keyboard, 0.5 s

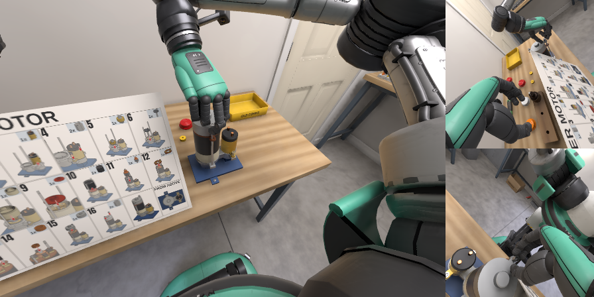R -15 207 259, -1 100 -1, 61 0 -79, 16, tips 15 31 124, 24 62 126, 6 62 125, -10 40 66, -22 39 60. L -365 85 235, -1 100 1, -84 0 -55, 41, tips 15 -19 124, 24 -75 126, 6 -75 126, -10 -40 66, -21 -39 59. Base. Camera 422, 4 74 67, 100 -5 0

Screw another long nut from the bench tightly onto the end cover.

R> q1 L> x1
